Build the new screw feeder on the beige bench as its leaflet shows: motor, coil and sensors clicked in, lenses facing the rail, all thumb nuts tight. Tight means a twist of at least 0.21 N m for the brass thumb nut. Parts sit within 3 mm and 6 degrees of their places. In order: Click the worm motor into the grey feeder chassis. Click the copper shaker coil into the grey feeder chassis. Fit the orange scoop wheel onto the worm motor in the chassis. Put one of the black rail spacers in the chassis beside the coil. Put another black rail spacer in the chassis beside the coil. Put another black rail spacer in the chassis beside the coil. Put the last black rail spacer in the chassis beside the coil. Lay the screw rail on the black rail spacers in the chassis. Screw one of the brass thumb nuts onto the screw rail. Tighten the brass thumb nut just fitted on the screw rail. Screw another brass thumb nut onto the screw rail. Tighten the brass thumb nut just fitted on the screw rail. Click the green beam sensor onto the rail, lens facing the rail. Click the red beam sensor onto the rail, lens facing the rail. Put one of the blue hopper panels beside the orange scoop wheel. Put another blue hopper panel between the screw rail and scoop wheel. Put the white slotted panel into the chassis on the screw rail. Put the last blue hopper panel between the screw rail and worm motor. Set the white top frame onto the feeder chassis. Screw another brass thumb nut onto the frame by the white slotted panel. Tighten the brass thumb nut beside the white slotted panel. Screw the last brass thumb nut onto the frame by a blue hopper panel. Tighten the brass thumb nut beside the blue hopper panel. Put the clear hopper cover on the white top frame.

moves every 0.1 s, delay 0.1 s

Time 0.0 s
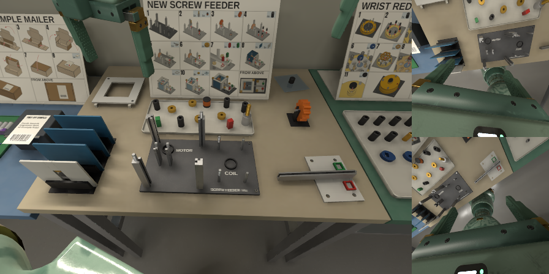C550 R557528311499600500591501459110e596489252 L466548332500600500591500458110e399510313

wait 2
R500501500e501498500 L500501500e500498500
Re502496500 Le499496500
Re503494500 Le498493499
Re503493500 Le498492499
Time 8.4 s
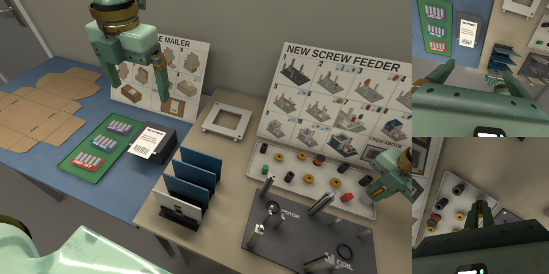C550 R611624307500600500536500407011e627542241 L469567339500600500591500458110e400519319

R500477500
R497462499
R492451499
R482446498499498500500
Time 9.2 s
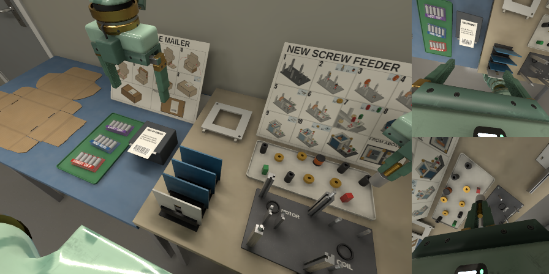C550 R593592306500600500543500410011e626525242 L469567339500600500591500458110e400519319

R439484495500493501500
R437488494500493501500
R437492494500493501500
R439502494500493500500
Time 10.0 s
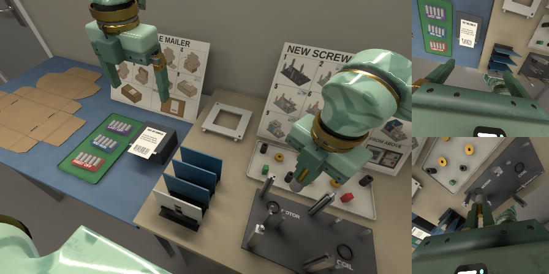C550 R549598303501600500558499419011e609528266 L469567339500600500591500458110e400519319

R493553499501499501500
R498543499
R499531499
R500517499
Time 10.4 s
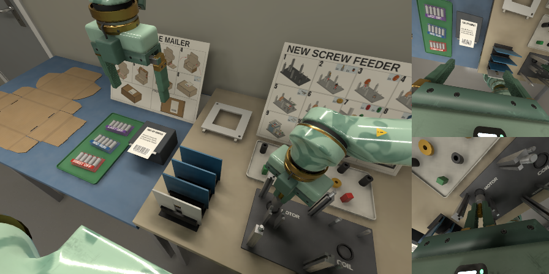C550 R547617303500600500559500419011e607539269 L469567339500600500591500458110e400519319

hold
hold
hold
R500501501
R500504502
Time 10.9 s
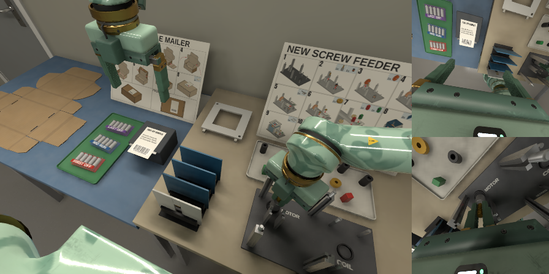C550 R547618303500600501559501419011e607540269 L469567339500600500591500458110e400519319

R500508501
R500510500
R500507500
hold
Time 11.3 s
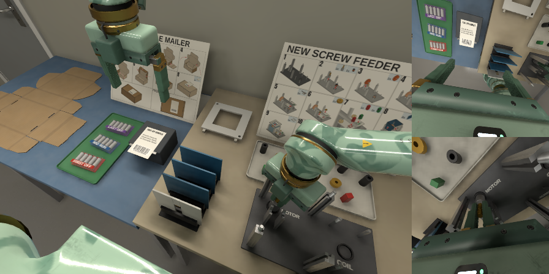C550 R547622303500600500559500419011e606543269 L469567339500600500591500458110e400519319

R500500499
hold
R500500499
R500503499
R500505499
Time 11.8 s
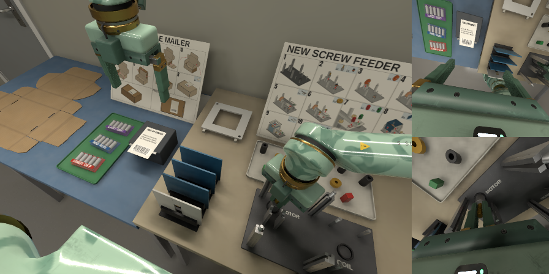C550 R547622303500600501559501419011e606543269 L469567339500600500591500458110e400519319

R500507499
R500509499
R500510499
R500509499
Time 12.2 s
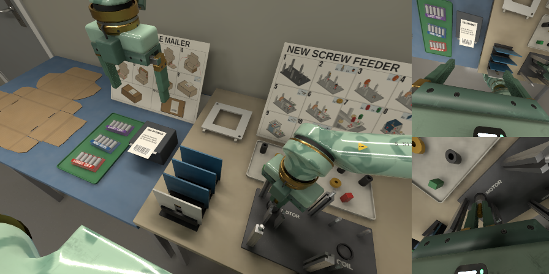C550 R547623304500600501559500419011e606543270 L469567339500600500591500458110e400519319

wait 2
R500505499
R500501499
R500499499
R500497499
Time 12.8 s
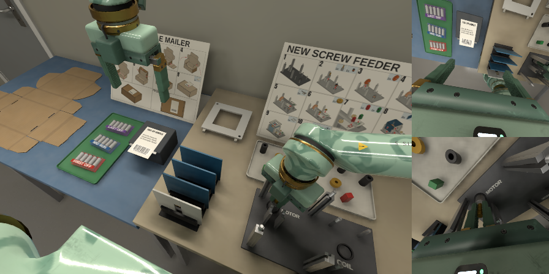C550 R547623303500600501559500419011e606543269 L469567339500600500591500458110e400519319

hold
hold
R500499499
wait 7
R500500499500500500511
hold
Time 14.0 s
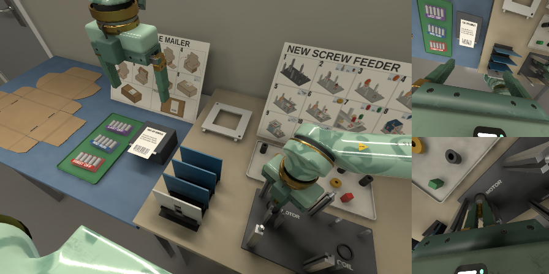C550 R547623303500600501559500419011e606543269 L469567339500600500591500458110e400519319

hold
R500499500
R500496500
R500485500
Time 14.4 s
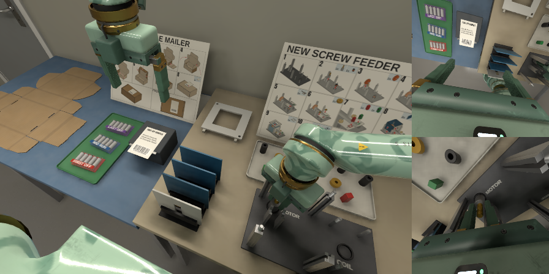C550 R547622303500600501559500419022e606543269 L469567339500600500591500458110e400519319

R499472500
R500456500
R501445501499500500503
R506439504499501500500
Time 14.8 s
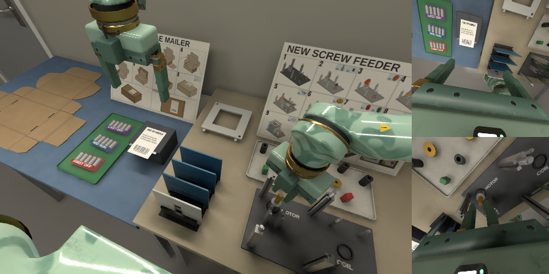C550 R547609303500600501559501419022e607536269 L469567339500600500591500458110e400519319

R513446510500502500505
R527478522500504500500
R539511533499507500505
R546531537499509500500
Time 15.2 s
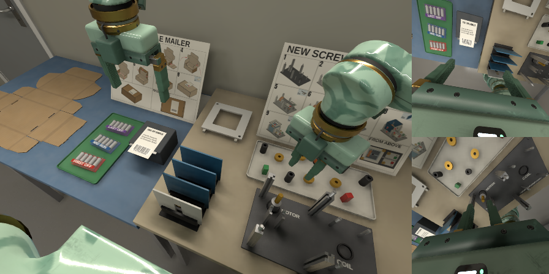C550 R555594310500600501555501417035e610524265 L469567339500600500591500458110e400519319

R546536537500509500505
R545538535501509499500
R544537535501509499500
R543536535501508499500
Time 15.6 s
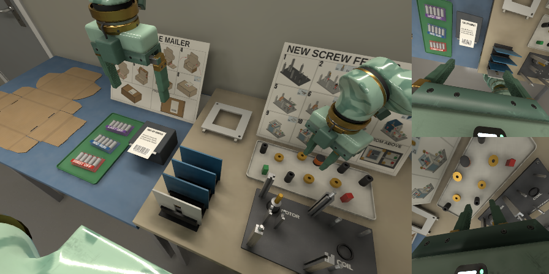C550 R576610326499600500542500409040e610536266 L469567339500600500591500458110e400519319

R540534532501506499500
R532527525501504499500
R522519517501503499500
R511510509
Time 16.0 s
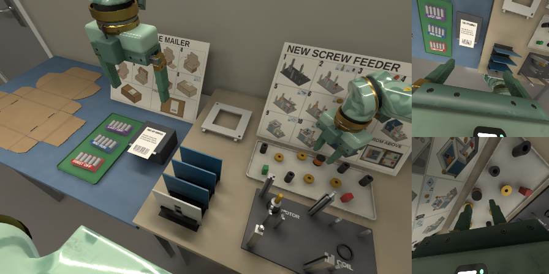C550 R589621337499600500536500407040e606544270 L469567339500600500591500458110e400519319

hold
hold
hold
hold
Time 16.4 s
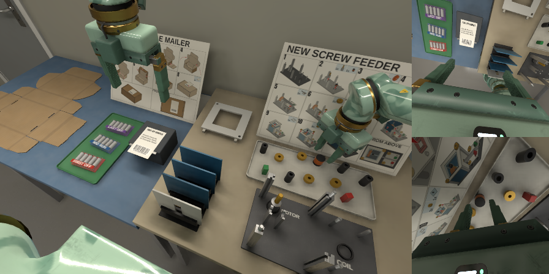C550 R590622337500600500536500407040e605545270 L469567339500600500591500458110e400519319

hold
R501500500
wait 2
R500501499
R500508499
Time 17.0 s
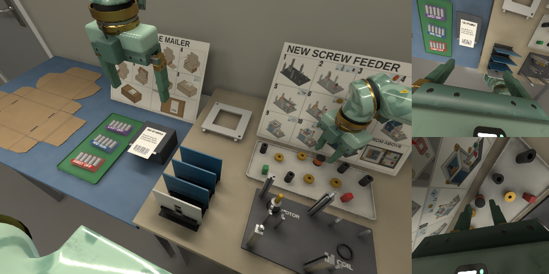C550 R591622338500600500536500407040e605545270 L469567339500600500591500458110e400519319

R500516499
R499518500
R500514500500500500500
R500508500
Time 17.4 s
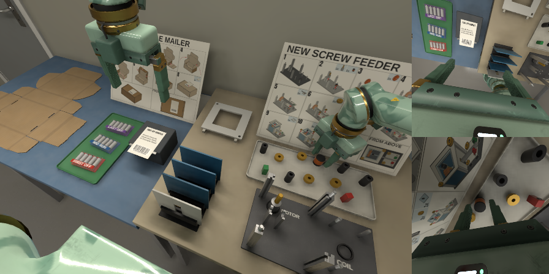C550 R590629337500600500536500407040e604549271 L469567339500600500591500458110e400519319

hold
hold
R499499499500500500460
hold
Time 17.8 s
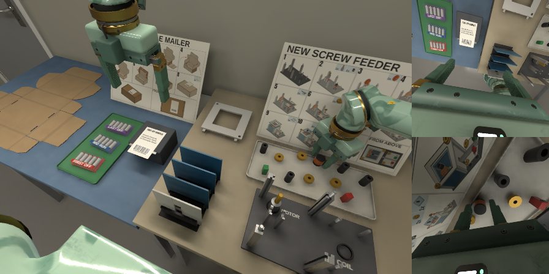C550 R590630338500600500536500407025e603550271 L469567339500600500591500458110e400519319

hold
hold
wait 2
R499492492500501500500
R498484482500503500500
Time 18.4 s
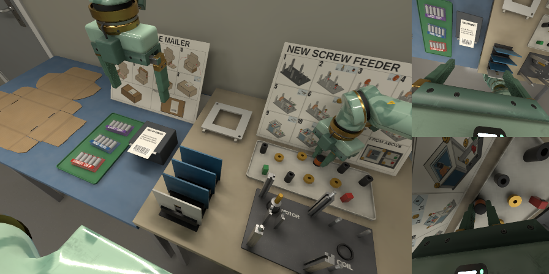C550 R590629336500600500535500406025e605549270 L469567339500600500591500458110e400519319

R497478467500506500500
R495477454500510501500
R494477444499513501500
R493477439499516501500
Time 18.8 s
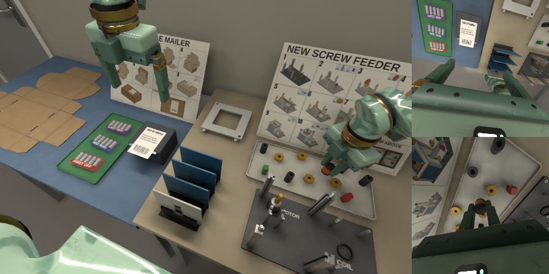C550 R589621323500600501526501403025e614543262 L469567339500600500591500458110e400519319

R492477437499518500500
R492479437499518500500
R493484436498517501500
R493493437498516501500
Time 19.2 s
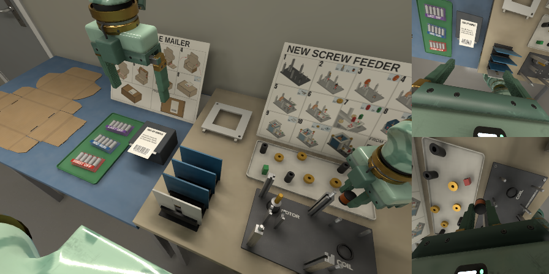C550 R585611294500600501498501400025e628536240 L469567339500600500591500458110e400519319

R493511446499513500500
R494528458499509500500
R497533475499505501500
R499527489
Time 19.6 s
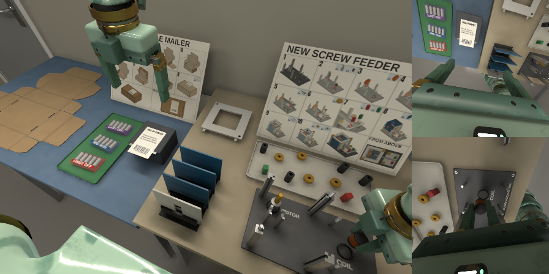C550 R582620277500600500485500401025e632541230 L469567339500600500591500458110e400519319

R500515497
R499505499
hold
hold
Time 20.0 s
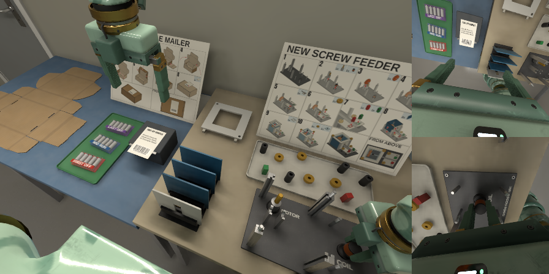C550 R582624276500600500484500401025e632544230 L469567339500600500591500458110e400519319

R501502500500500499500
R501505501
R501508501
R501509500
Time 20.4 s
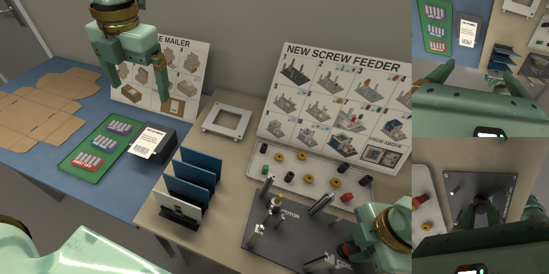C550 R582626276500600500484500401025e631544230 L469567339500600500591500458110e400519319

R500506499
hold
hold
hold
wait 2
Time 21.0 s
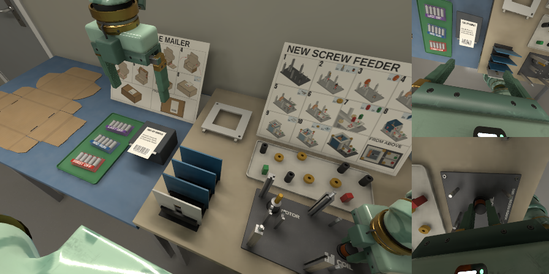C550 R583628276501600500484500401025e631545231 L469567339500600500591500458110e400519319

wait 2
R499502499
R499505499
R499506499
R499509499
hold
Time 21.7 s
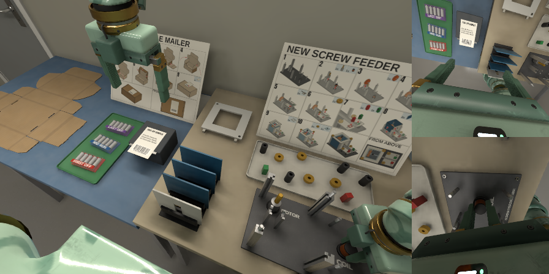C550 R583629277501600500484501401025e631546231 L469567339500600500591500458110e400519319

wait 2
R499504498
R499501498
R499499499
R499497499
